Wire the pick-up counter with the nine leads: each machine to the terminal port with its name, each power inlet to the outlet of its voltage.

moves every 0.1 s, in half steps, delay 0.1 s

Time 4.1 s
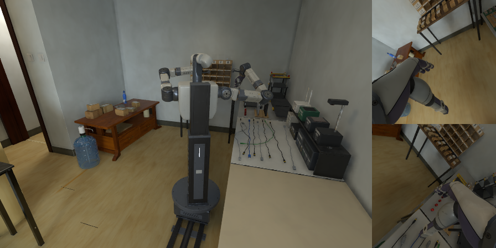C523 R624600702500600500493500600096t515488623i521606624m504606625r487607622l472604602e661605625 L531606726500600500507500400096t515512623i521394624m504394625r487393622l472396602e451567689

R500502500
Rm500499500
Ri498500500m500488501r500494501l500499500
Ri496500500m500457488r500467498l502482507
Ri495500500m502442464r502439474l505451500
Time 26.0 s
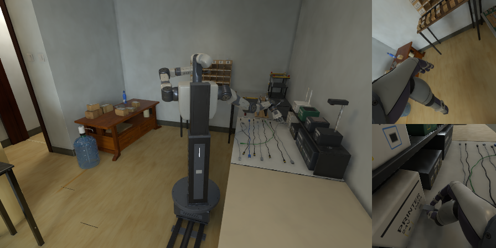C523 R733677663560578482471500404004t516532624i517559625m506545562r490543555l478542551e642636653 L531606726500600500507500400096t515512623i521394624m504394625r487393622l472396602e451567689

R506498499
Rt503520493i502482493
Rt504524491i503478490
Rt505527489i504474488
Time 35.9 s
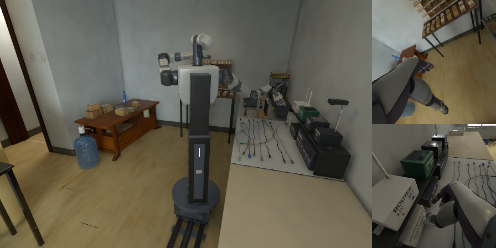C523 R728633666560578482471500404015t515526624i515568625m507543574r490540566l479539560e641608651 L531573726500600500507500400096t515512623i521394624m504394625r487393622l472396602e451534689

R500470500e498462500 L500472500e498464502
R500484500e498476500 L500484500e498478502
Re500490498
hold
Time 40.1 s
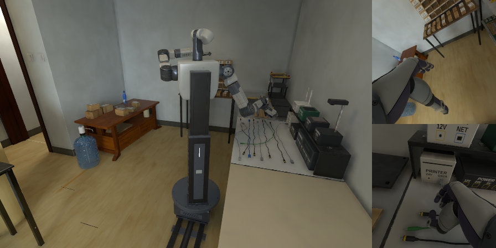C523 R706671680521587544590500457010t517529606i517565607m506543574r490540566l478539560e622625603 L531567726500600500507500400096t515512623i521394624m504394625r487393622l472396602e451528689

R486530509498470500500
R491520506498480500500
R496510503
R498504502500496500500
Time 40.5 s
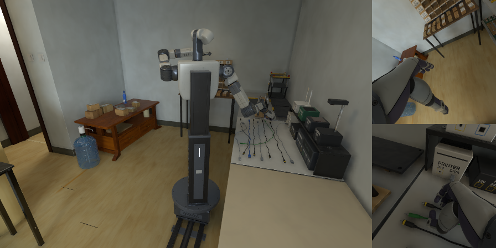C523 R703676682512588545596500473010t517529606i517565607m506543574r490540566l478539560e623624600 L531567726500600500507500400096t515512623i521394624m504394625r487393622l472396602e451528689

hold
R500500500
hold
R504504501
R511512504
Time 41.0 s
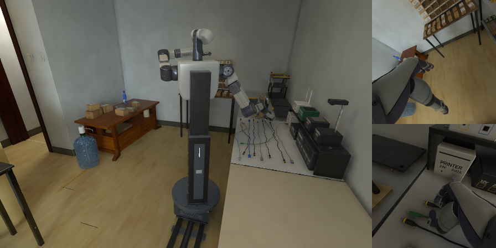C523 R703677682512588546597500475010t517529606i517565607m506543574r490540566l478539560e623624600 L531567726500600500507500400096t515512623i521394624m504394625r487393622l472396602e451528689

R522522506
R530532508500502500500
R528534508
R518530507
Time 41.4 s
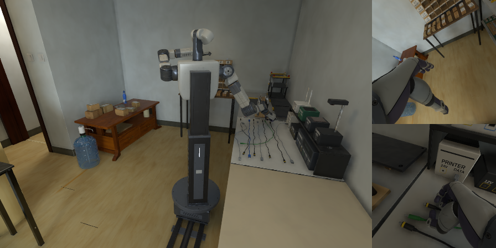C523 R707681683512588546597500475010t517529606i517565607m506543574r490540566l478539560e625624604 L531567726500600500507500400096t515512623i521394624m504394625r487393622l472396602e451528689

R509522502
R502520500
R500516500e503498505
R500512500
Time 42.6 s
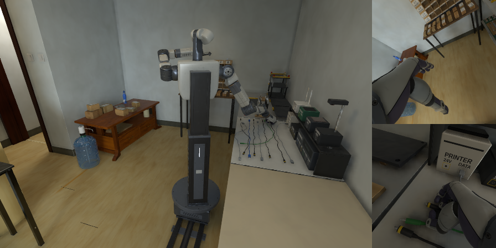C523 R710688684512588546597500474011t518528606i517565607m506543574r490540566l478539560e626624609 L531567726500600500507500400096t515512623i521394624m504394625r487393622l472396602e451528689

Ri501495500
Ri500495500
Rt499502500i500495500
Rt499502500i500495500
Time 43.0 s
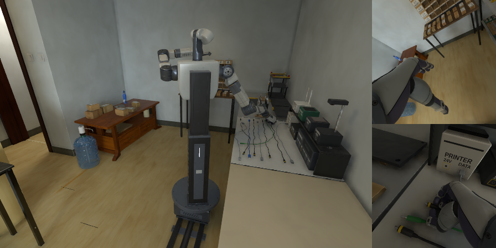C523 R710688684512588546597500474004t518532607i519560608m506543574r490540566l478539560e626624609 L531567726500600500507500400096t515512623i521394624m504394625r487393622l472396602e451528689

Rt499497500i500495500
Rt501508495i502492495m500500499r500500499
Rt502522487i504481486m500500497r500500497l501501498
Rt504531479i506475478
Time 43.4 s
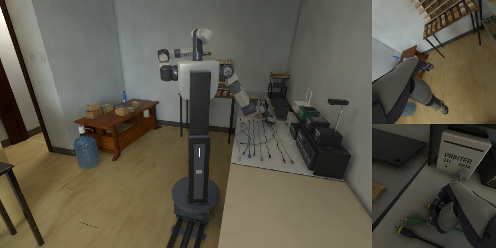C523 R710688684512588545597500474001t518533606i519555607m506543574r490540566l478539559e626624609 L531567726500600500507500400096t515512623i521394624m504394625r487393622l472396602e451528689

R500500500t504531478i506474477m500500497r500500497l501501497
R500498500t505532475i507472474m500500497r500500497
R502494500t505532474i508471473m500500497r500500497l500500498
R502484500t504529476i507471474m500500497r500500497l500500498
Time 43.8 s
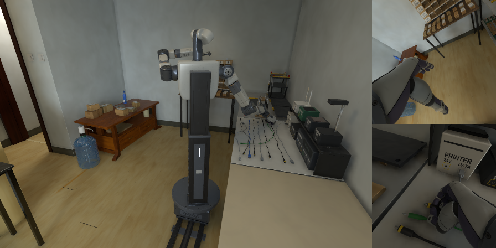C523 R710687684512588545597500474000t518537606i518557608m507543570r490540562l479540556e626624608 L531567726500600500507500400096t515512623i521394624m504394625r487393622l472396602e451528689

R500472500t503525480i507473478m500500497r500500497l500500498
R500464500t503522484i506475482m500500497l500501498
R500466500t502518488i505479486m500500497r500501497l500501498
R500480500t501515490i504481488m500500497l500501498
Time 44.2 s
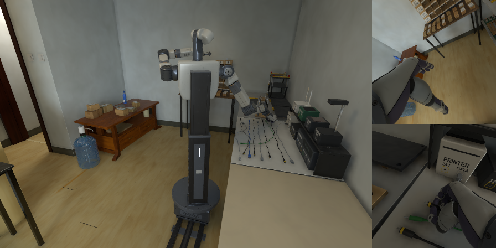C523 R710683684512588545597500474000t518537606i518557609m507544566r490540559l479540554e626623607 L531567726500600500507500400096t515512623i521394624m504394625r487393622l472396602e451528689

Rm500500497r500501498l500501498
hold
Rt502517490i504482489m500502499r499501499l500501499
hold
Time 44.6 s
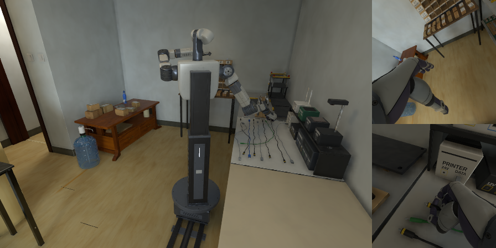C523 R710680684512588545597500474000t518536607i519556609m507544562r490541556l478542551e627623606 L532567726500600500507500400096t515512623i521394624m504394625r487393622l472396602e451528689

hold
R500498498500502500500t502517489r500502500
R500492490498508500500
R497486476498514500500
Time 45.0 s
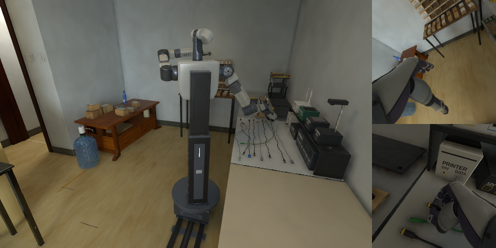C523 R710680683512588545596500473000t518536607i518555609m507545562r490543556l478542551e626623606 L531567726500600500507500400096t515512623i521394624m504394625r487393622l472396602e451528689

R494476458498524500500
R491468445498532500500
R492462440498538500500t502519488i504482487e480510482
R492464440496538503500t503522485i505479484
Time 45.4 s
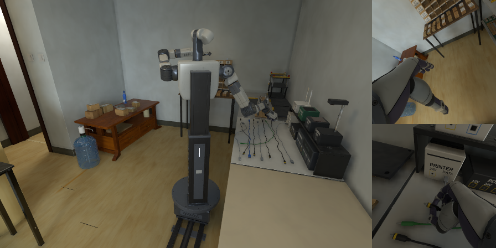C523 R709675674520589541590500456000t518536607i518555609m507545562r490543556l478542551e622625602 L531567726500600500507500400096t515512623i521394624m504394625r487393622l472396602e451528689

R493470438496538503500t503525482i506476481
R494476440496538503500t504528479i507474478
R493486438496538503500t504530475i507472474
R491494438496538503500t505532472i508470471
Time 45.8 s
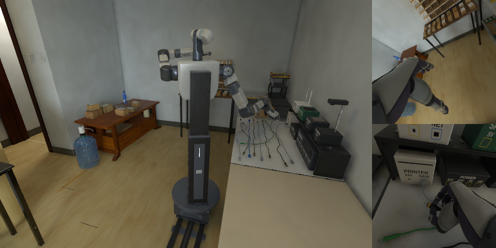C523 R708669663528590534577500436000t518536607i518555609m507545562r490543556l478542551e619626600 L531567726500600500507500400096t515512623i521394624m504394625r487393622l472396602e451528689

R491500437496538503500t505531474i508471473e488506500
R493500438496540503500t504527478i507473476r500500499e492504502
R493498438496540503500t504524481i507473479
R493500438498540502500t503521485i506476483m500500499l500500499
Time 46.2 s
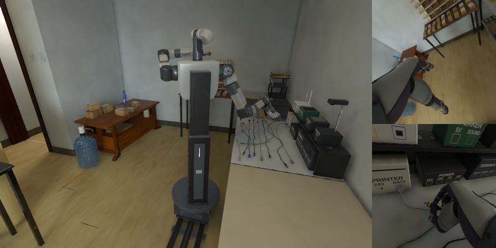C523 R707668650534591524557500418000t518537607i518557609m507545562r490543556l478542551e616628601 L531567726500600500507500400096t515512623i521394624m504394625r487393622l472396602e451528689

R493500438498538502500t502517488i504480486r500501499
R493500438499538504500t502516489i504481488
R493498438499540504500i504482488
R493500438499540504500m500500501r500499501l501500501
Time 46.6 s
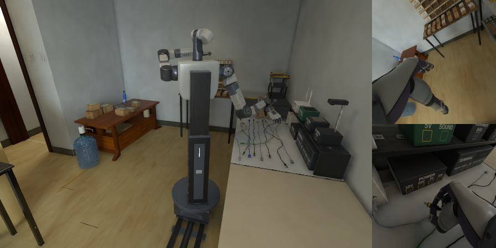C523 R705668635537592512529501404000t518536607i519556609m507545561r490544555l478542550e614630603 L531567726500600500507500400096t515512623i521394624m504394625r487393622l472396602e451528689

R494508440499538504500e505498505
R495516438498538502500
R495524438498538502500
R495532438499538504500
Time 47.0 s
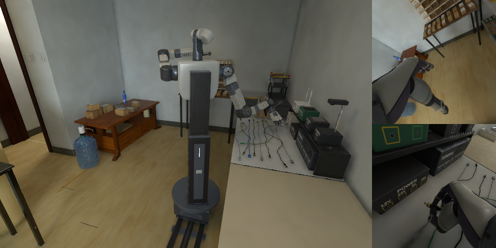C523 R704669623537593502505501400000t518536607i518556609m507545562r490543556l478542551e615629604 L531567726500600500507500400096t515512623i521394624m504394625r487393622l472396602e451528689

R496534440499536504500
R495532444499536504500
R495526454500530502500
R497520466500520502500
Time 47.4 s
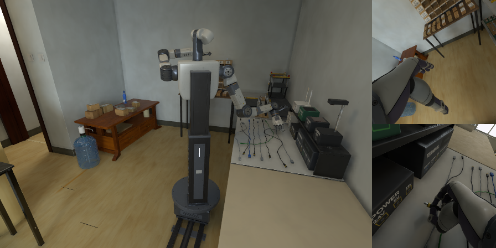C523 R703676610534594493479500402000t518536607i518556609m507545562r490543556l478542551e616629606 L531567726500600500507500400096t515512623i521394624m504394625r487393622l472396602e451528689

R498510482500510500500
hold
hold
hold
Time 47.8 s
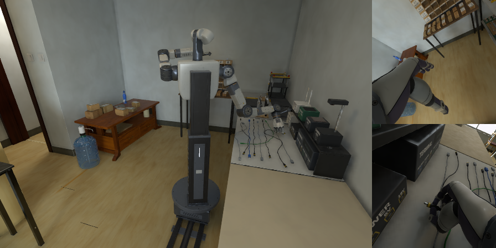C523 R703679606532594490469500405000t518536607i518556609m507545562r490543556l478542551e617629607 L531567726500600500507500400096t515512623i521394624m504394625r487393622l472396602e451528689

hold
hold
R511504496
R523510493
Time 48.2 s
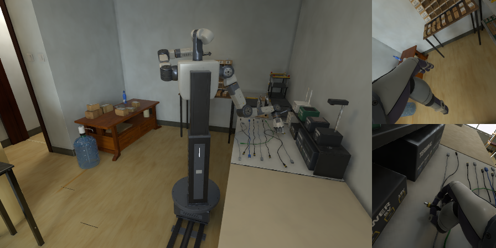C523 R703679606532594490469500405000t518536607i518556609m507545562r490543556l478542551e617629607 L531567726500600500507500400096t515512623i521394624m504394625r487393622l472396602e451528689

R536516488
R542520487
R544514487t502519488i504481487
R536508488t503522485i505478484
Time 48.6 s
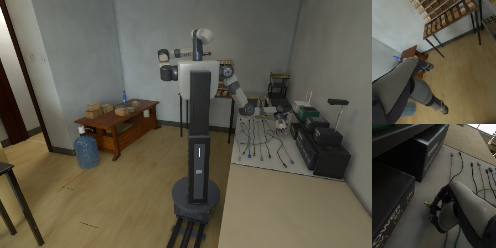C523 R710682604532594490470500405000t518536607i518556609m507545562r490543556l478542551e625624610 L531567726500600500507500400096t515512623i521394624m504394625r487393622l472396602e451528689

R527502492t503525482i506476481
R517500494
R510498498t503521486i505479485m500500499r499501499l500500499
Rt502517489i504483488
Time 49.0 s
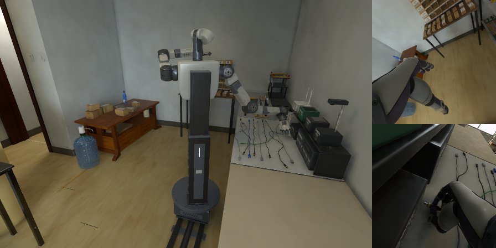C523 R715683602532594490469500405000t518536607i518556609m507545562r490543556l478542551e629622611 L531567726500600500507500400096t515512623i521394624m504394625r487393622l472396602e451528689

R500500500
hold
hold
R502500498
R504502497500498502500
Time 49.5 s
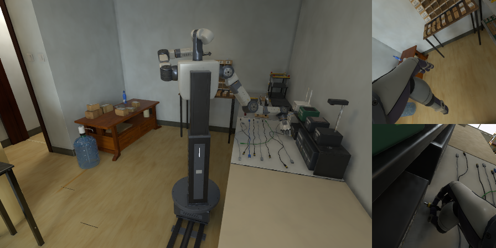C523 R716683602532594490470500405000t518536607i518556609m507545561r489544555l478542550e629622611 L531567726500600500507500400096t515512623i521394624m504394625r487393622l472396602e451528689

R507502496
R510500498
R510500498
R510500498
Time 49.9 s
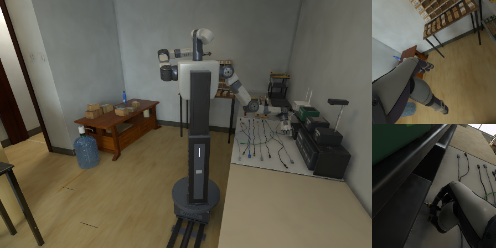C523 R717683601532594490470500404000t518536607i518556609m507545561r489544555l478542550e631620612 L531567726500600500507500400096t515512623i521394624m504394625r487393622l472396602e451528689

R508498498
Rt503520487i505480486m500500501r500499501l501500501
Rt504523484i506477483
Rt504526481i506475480
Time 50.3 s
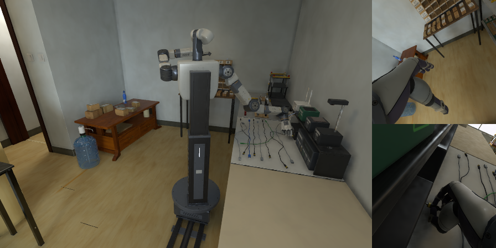C523 R718683601532594490470500405000t518536607i518556609m507545562r489543556l478542550e632620612 L531567726500600500507500400096t515512623i521394624m504394625r487393622l472396602e451528689

Rt505528477i507473476
Rt506531474i508471473
R506502499t506532472i508470471
R508502498
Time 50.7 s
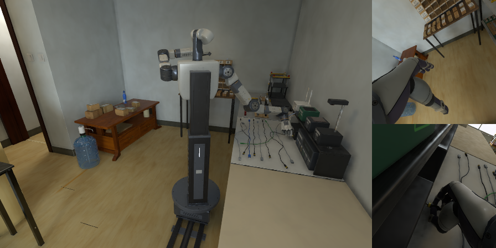C523 R718683601532594490470500405000t517537606i518557609m507545562r489543556l478542551e632620612 L531567726500600500507500400096t515512623i521394624m504394625r487393622l472396602e451528689

R512500498t506531473
R513500495
R515500495
R518498496
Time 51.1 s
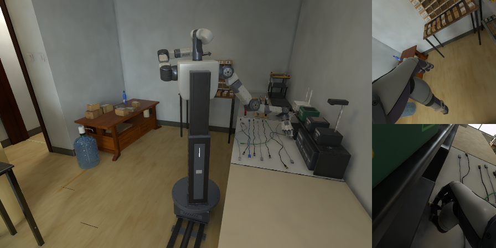C523 R719683601532594490470500404000t517539606i518558609m507545562r489543556l478542551e633618613 L531567727500600500507500400096t515512623i521394624m504394625r487393622l472396602e451528689

hold
hold
R511498496t507528475i509467471
hold
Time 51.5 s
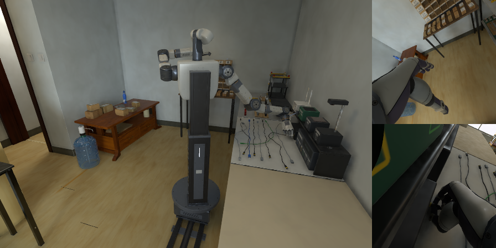C523 R720683601531594490470500405000t517539606i518559609m507545562r489543556l478542551e634618613 L531567727500600500507500400096t515512623i521394624m504394625r487393622l472396602e451528689

hold
R514498497
R516498497
hold
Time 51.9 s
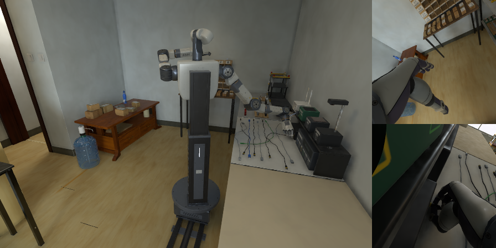C523 R720683601531594490470500405000t517539606i518559609m507545562r489543556l478542551e634617614 L531567727500600500507500400096t515512623i521394624m504394625r487393622l472396602e451528689

hold
R510498498
R506498499
R500500500
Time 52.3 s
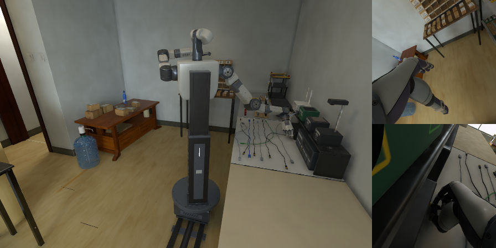C523 R720683601532594490470500405000t517539606i518558609m507545562r489543556l478542551e634618613 L531567726500600500507500400096t515512623i521394624m504394625r487393622l472396602e451528689

R496500501
hold
Rt505527476i508468473
hold
Rt505528474i509467471
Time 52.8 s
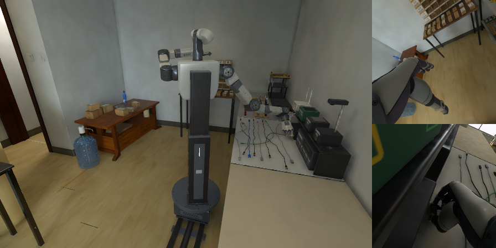C523 R719683601532594490470500404000t518539606i518558609m507545562r489543556l478542551e633619613 L532567726500600500507500400096t515512623i521394624m504394625r487393622l472396602e451528689

hold
R496498501t502517489i504480488
Rt500499500i500499500
Rt500498500i500502500
R498500500t500496499i499505499
Rt500491501i499509499m500499503r500499502l500499501
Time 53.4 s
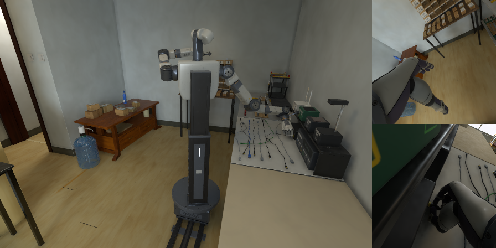C523 R719683601532594490470500404001t519536607i518560609m507545562r489543556l478542551e633619613 L531567726500600500507500400096t515512623i521394624m504394625r487393622l472396602e451528689

Rt499489501i499508499m500498507r500498504l501498505
Rt499494500i500503500m500498507r500499503l500499503
Rt499499499m500499507r500499506l501498505
Ri500498500m500500505l500499504
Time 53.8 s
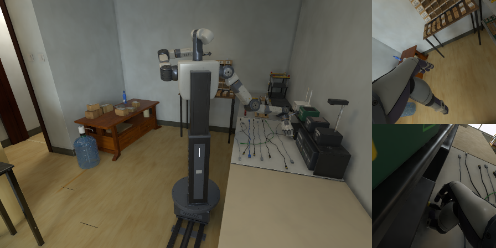C523 R719683601532594490470500404013t518527607i517567608m507543569r490541560l478540554e633619613 L532567726500600500507500400096t515512623i521394624m504394625r487393622l472396602e451528689

Rr500499505
Rr500500502
Rm500500501r500500502l501500501
R500498500l501500501
R498494500
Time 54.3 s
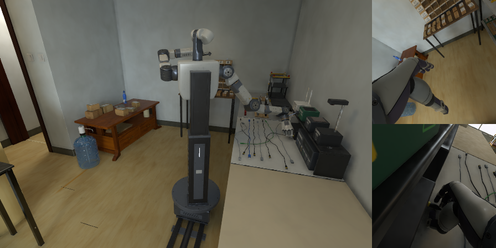C523 R719683601532594490470500404011t517528606i517566608m507543574r490540566l479539559e633619613 L531567726500600500507500400096t515512623i521394624m504394625r487393622l472396602e451528689

R492484502
R487474505
R476462505e474518473
R464452505500498500500e466522466
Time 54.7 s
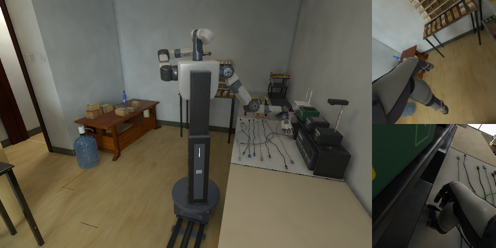C523 R718680602532594490470500404011t517528606i517566608m507543574r490540566l479539559e631620611 L532567726500600500507500400096t515512623i521394624m504394625r487393622l472396602e451528689

R462440492500494500500
R467428468500488500500
R473420448500482500500
R477416437500480500500
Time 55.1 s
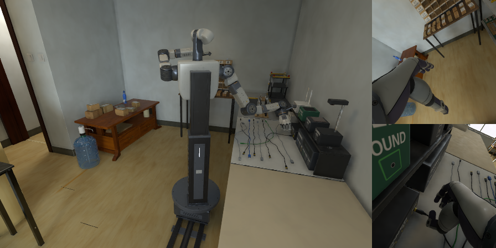C523 R711668600533594491475500403011t517528606i517566608m507543574r490540566l479539559e623624602 L531567726500600500507500400096t515512623i521394624m504394625r487393622l472396602e451528689

R480414433500478500500
R482412432500478500500e474484422
R482412432500478500500e478478423
R480414435500478500500e477476429
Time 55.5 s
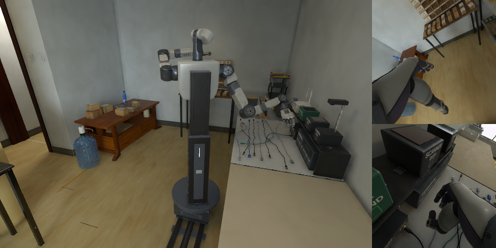C523 R706650587534594497490500401011t517528606i517566608m507543574r490540566l479539559e616623587 L531567726500600500507500400096t515512623i521394624m504394625r487393622l472396602e451528689

R480414433500478500500e477474435
R480414435500478500500e479470439
R480414433500478500500
R480414435498480500500
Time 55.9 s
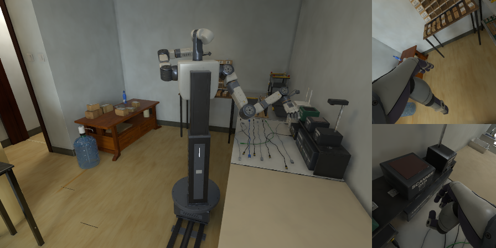C523 R702632574534594502505500400011t517528606i517566608m507543574r490540566l479539559e612618573 L531567726500600500507500400096t515512623i521394624m504394625r487393622l472396602e451528689

R484424442498482500500
R487442456500486500500
R492466473500492500500
R498484488500496500500
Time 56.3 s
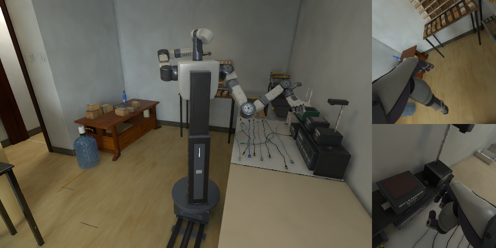C523 R699616561533594506519500402011t517528606i517566608m507543574r490540566l479539559e608612563 L531567726500600500507500400096t515512623i521394624m504394625r487393622l472396602e451528689

hold
hold
hold
hold
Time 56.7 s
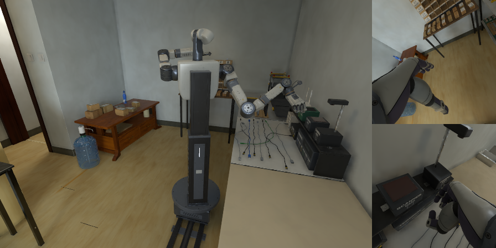C523 R698615561533594507520500402011t517528606i517566608m507543574r490540566l479539559e608612563 L531567726500600500507500400096t515512623i521394624m504394625r487393622l472396602e451528689

B500500498
B500500494
B500500489
B500500484
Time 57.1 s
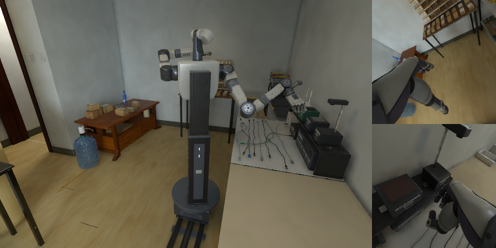C523 R698615559533594506519500402011t517528606i517566608m507543574r490540566l479539559e608612562 L533567726500600500506500400096t515512623i521394624m504394625r487393622l472396602e451528690

B499500480
B499500475
B500500471
B500500467
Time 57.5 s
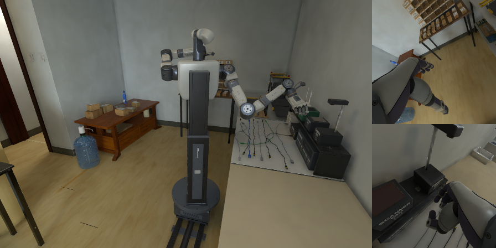C523 R695615547533594504513500401011t517528606i517566608m507543574r490540566l479539559e606612557 L541567725500600500499500400096t515512623i521394624m504394625r487393622l472396602e457528694

B499500463
B499501459
B499501455
B498500450
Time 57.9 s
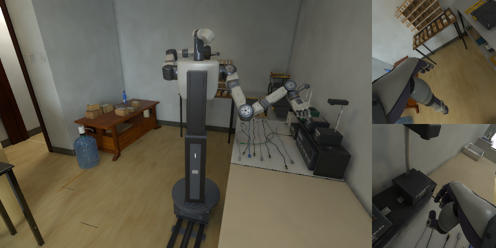C523 R688615528533594500501500400011t517528606i517566608m507543574r490540566l479539559e601612548 L556567722500600500488500401096t515512623i521394624m504394625r487393622l472396602e468528700

B498500446
B498500443
B498500440
B498500436
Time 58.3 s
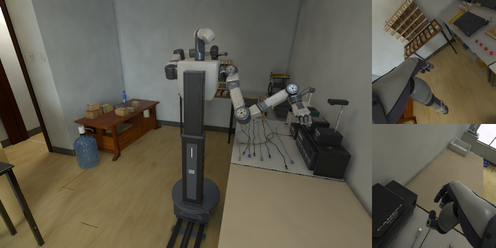C523 R675615501533594495485500401011t517528606i517566608m507543574r490540566l479539559e592612535 L576567714500600500472500404096t515512623i521394624m504394625r487393622l472396602e484528706

B498500433
B498500430
B497500428
B497499425
